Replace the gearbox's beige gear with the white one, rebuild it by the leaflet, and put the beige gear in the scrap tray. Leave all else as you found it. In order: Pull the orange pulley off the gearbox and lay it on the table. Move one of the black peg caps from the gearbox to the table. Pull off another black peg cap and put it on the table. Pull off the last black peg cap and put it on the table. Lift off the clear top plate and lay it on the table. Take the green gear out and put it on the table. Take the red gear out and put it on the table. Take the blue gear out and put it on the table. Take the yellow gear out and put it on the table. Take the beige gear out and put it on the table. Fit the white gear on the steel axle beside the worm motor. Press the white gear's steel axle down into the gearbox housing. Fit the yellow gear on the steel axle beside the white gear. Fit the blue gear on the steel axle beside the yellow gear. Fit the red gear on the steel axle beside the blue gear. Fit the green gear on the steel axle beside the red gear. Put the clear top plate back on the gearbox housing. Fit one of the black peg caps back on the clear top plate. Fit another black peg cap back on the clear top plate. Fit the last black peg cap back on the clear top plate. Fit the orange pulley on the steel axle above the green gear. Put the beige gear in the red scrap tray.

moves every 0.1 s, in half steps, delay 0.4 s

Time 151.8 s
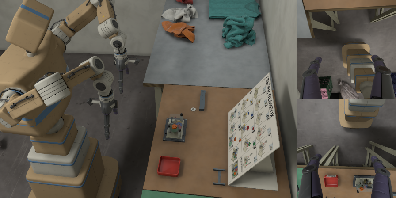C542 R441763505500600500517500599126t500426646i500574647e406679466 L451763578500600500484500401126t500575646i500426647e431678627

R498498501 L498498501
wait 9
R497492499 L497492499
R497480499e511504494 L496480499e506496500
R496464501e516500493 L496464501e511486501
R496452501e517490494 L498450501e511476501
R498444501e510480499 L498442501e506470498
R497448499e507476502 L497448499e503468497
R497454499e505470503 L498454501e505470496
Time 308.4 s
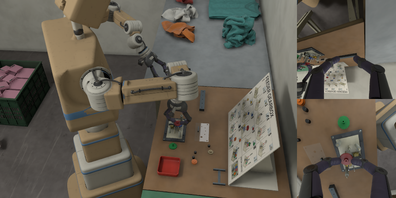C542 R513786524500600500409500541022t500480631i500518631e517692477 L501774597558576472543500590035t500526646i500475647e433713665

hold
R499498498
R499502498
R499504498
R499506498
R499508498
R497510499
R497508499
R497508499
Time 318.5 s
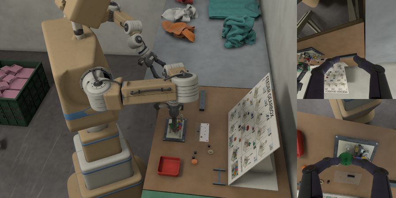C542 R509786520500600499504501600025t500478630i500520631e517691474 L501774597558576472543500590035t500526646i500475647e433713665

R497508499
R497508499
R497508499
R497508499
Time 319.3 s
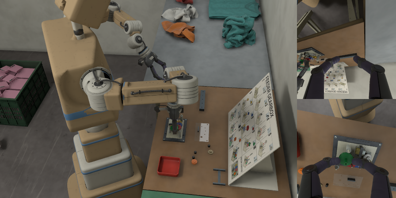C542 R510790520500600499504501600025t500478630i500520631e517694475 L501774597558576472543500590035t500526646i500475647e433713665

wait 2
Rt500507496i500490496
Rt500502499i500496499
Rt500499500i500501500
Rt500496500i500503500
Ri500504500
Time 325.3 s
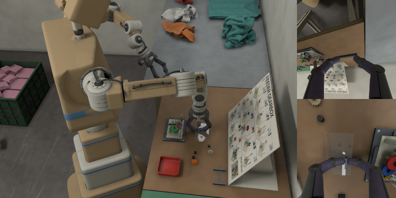C542 R537800523500600500401500516001t500490630i500508630e516696485 L501774597558576472543500590035t500526646i500475647e433713665

hold
hold
R497476499
R493452498
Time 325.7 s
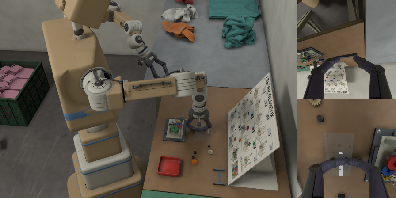C542 R537800523500600500401500516000t500491629i500507630e516696485 L501774597558576472543500590035t500526646i500475647e433713665

R479440501
R459440505501500502500
R430448512501500504500
R408456515
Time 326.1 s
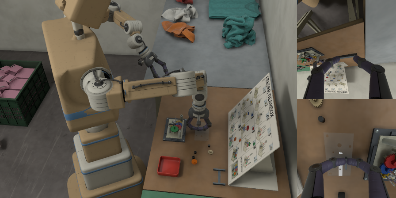C542 R537798523500600500401500516000t500491629i500507630e516696485 L501774597558576472543500590035t500526646i500475647e433713665

R398462517499500504500e496476508
R403468517499500504500e497478511
R418480514499500504500e497488516
R440496509
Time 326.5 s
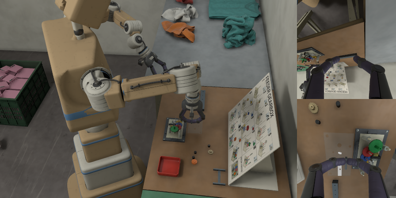C542 R527787525499600501401499516000t500491629i500507630e516688481 L501774597558576472543500590035t500526646i500475647e433713665

R468510504
R484520501
R494516500501500502500
R497506499
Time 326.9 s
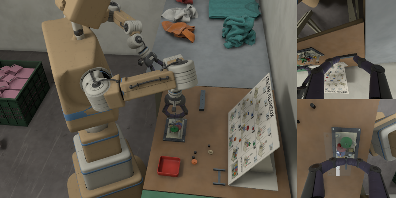C542 R509782529498600500401497516000t500491629i500507630e515684482 L501774597558576472543500590035t500526646i500475647e433713665

hold
hold
hold
hold
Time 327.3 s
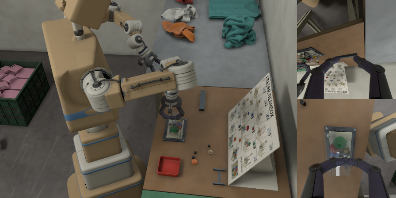C542 R506785529496600500401496516000t500491629i500507630e515686484 L501774597558576472543500590035t500526646i500475647e434713665

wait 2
R499500498
R499502498
R500504500498502501500
R500506500
R499506498500500500500
R497506497
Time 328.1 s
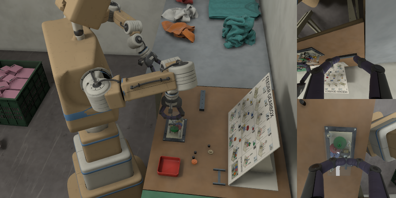C542 R506785529496600500401496516000t500491629i500507630e515686484 L501774597558576472543500590035t500526646i500475647e434713665

R497506497
R497506499
R499504498
R499502498
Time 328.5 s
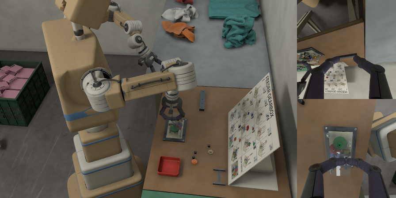C542 R507787529496600500401496516000t500491629i500507630e515687485 L501774597558576472543500590035t500526646i500475647e434713665

hold
hold
hold
Rt500507496i500488493
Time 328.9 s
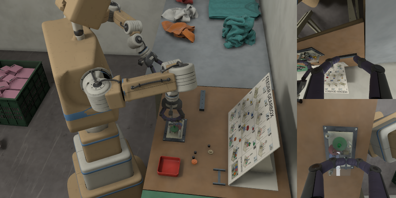C542 R506788529496600500401496516000t500491629i500507630e516689485 L501774597558576472543500590035t500526646i500475647e434713665

Rt500499500i500499500
Rt500498500i500502500
Rt500496500i500504500
Rt500495500i500506500
Ri500506500
Rt500499500i500504500
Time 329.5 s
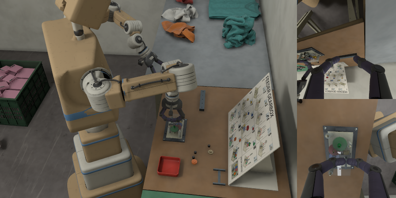C542 R506789529496600500401496516001t500490630i500508631e516689485 L501774597558576472543500590035t500526646i500475647e434713665

Ri500501500
hold
hold
R499478498
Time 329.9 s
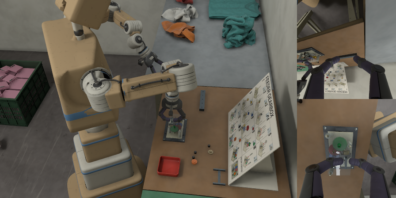C542 R506789529496600500401496516011t500485630i500513631e516689485 L501774597558576472543500590035t500526646i500475647e434713665

R500460494t500498500i500502500
R508460479
R516474459i500502500
R530496431499500498500
R544514408
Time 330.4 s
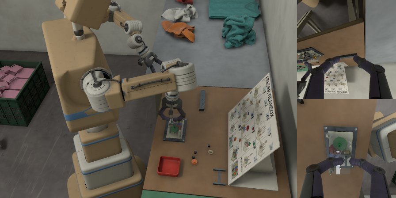C542 R507786529496600500401496516012t500485630i500514631e516688485 L501774597558576472543500590035t500526646i500475647e434713665

R551524391499500498500e498506410
R556526383501500496500e492508397
R552524390e485526404
R548526396
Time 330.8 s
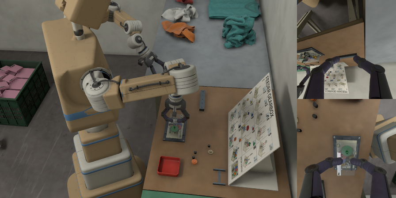C542 R510782522497600500401497516016t500483630i500516631e516684476 L501774597558576472543500590035t500526646i500475647e434713665

R538526416499500498500
R529524436e488530456
R517526463499500496500
R505524484
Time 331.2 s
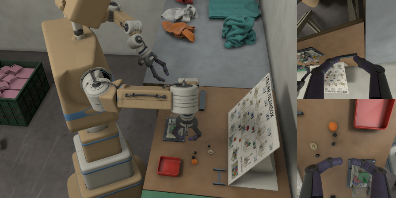C542 R522788497498600501401498516016t500483630i500516631e514687455 L501774597558576472543500590035t500526646i500475647e433713665

R501514497
R498504501
hold
hold
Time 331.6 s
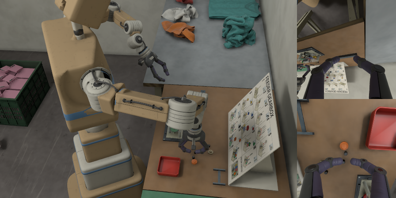C542 R528794485500600500401500516016t500483630i500516631e511693444 L501774597558576472543500590035t500526646i500475647e433713665

hold
hold
hold
R498496501
R499496503
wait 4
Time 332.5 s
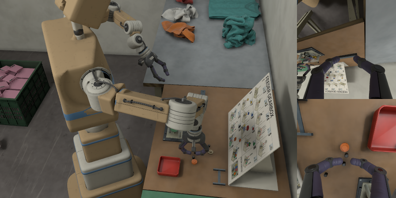C542 R528796485500600500401500516016t500483630i500516631e511694444 L501774597558576472543500590035t500526646i500475647e433713665

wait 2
R497506497
R496516493
R496518493
R497514497
hold
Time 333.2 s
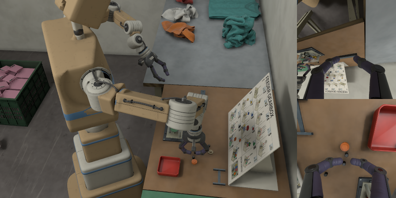C542 R528796485500600500401500516016t500483630i500516631e511694445 L501774597558576472543500590035t500526646i500475647e433713665

hold
hold
Rt500505500i500495500
hold
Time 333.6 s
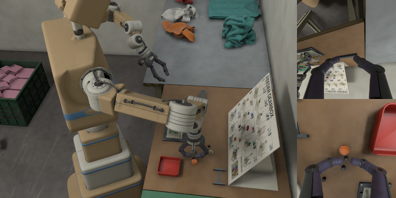C542 R528800484500600500401500516016t500483630i500516631e511696445 L501774597558576472543500590035t500526646i500475647e433713665

Rt500505500i500495500
Rt500503500i500495500
Rt500503500i500495500
Rt500499500i500499499
Rt500501498i500495497
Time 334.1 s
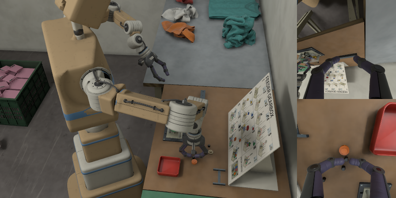C542 R528800484500600500401500516008t500488630i500512631e511696445 L501774597558576472543500590035t500526646i500475647e433713665

Rt500504496i500492494
Rt500506496i500491494
hold
Rt500507496i500490494
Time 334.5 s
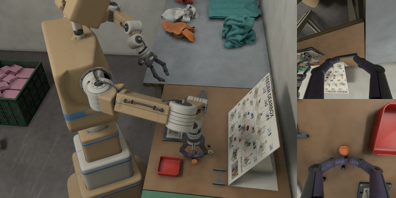C542 R528800484500600500401500516005t500488630i500510631e511696445 L501774597558576472543500590035t500526646i500475647e433713665

hold
hold
R496476501500498500500
R496454506500496500500
R488444523500490500500
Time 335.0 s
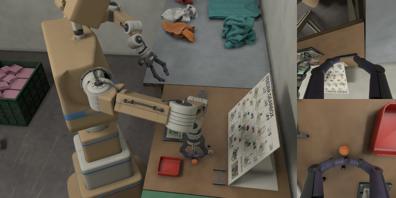C542 R528800484500600500401500516005t500488630i500510630e511696445 L501774597558576472543500590035t500526646i500475647e433713665

R480446542500484500500
R467448572500474500500
R456452592500468500500
R453458595498468501500
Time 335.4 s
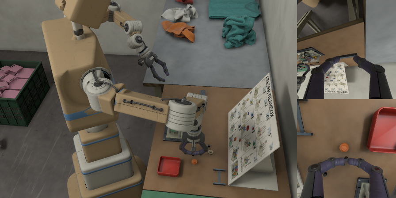C542 R527794485500600500401500514005t500488630i500510630e511694444 L501774597558576472543500590035t500526646i500475647e433713665

R457464588498472501500e517474583
R465478568501480502500
R477494545501488502500
R485510526500492500500
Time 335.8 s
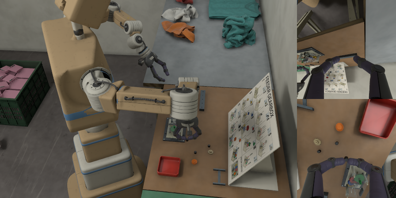C542 R521785500500600500400500496005t500488630i500510630e514689452 L501774597558576472543500590035t500526646i500475647e433713665

R493520511
R496514501502498499500
hold
R497498499
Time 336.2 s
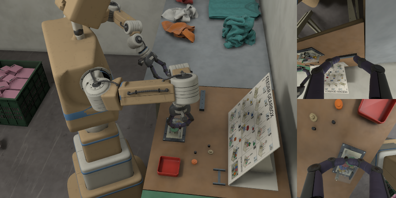C542 R515781513500600500402500483005t500488630i500510630e516685466 L501774597558576472543500590035t500526646i500475647e433713665

hold
hold
hold
hold
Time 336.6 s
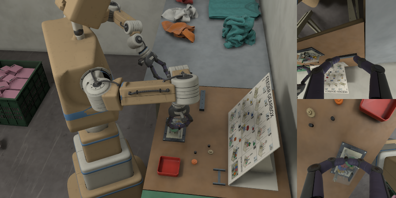C542 R514784514500600500402500481005t500488630i500510630e516688468 L501774597558576472543500590035t500526646i500475647e433713665

R499498496
hold
hold
hold
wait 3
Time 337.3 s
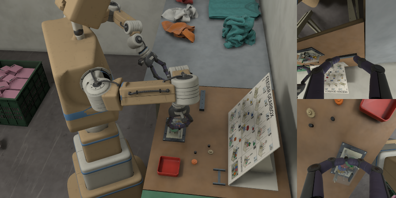C542 R515784514500600500402500481005t500488630i500510630e516688467 L501774597558576472543500590035t500526646i500475647e433713665

R497500499
R498502501
R500504500
R500506500
R497506499
R497504499500500500500
R499502498
Ri500491495
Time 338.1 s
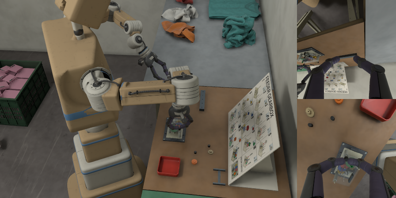C542 R515785514500600500402500481005t500488630i500510630e516688468 L501774597558576472543500590035t500526646i500475647e433713665

hold
R497498499
hold
Rt500503498i500495498
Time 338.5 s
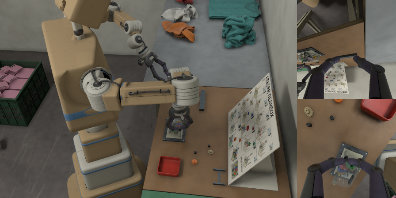C542 R515787514500600500402500481005t500488630i500510630e516689468 L501774597558576472543500590035t500526646i500475647e433713665

Rt500499500i500499500
Rt500498500i500502500
Rt500496500i500504500
Rt500497500
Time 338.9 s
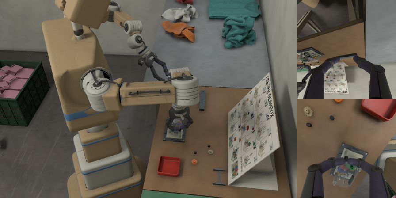C542 R515787514500600500402500481005t500488630i500510631e516689468 L501774597558576472543500590035t500526646i500475647e433713665

Rt500499500i500503500
hold
hold
hold
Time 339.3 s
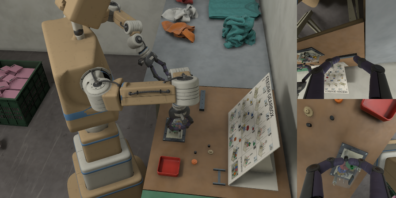C542 R515787514500600500402500481010t500486630i500512631e516689468 L501774597558576472543500590035t500526646i500475647e433713665

hold
R498494501
R498490501
R497488499
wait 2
Rt500504500i500496500
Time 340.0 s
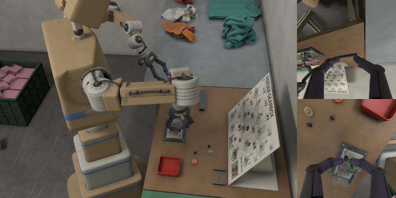C542 R515786514500600500402500481012t500485630i500514631e516689468 L501774597558576472543500590035t500526646i500475647e433713665

Rt500506500i500495500
Ri500495500
Rt500504500i500495500
Rt500503500i500495500
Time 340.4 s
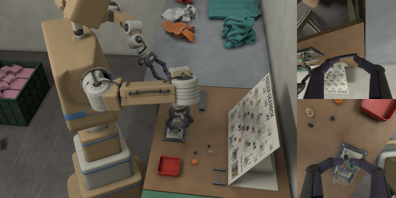C542 R515785514500600500402500481012t500485630i500514631e516688467 L501774597558576472543500590035t500526646i500475647e433713665

Rt500503500i500495500
Rt500499500i500498499
R498500501t500502498i500496497
R498504501t500502498
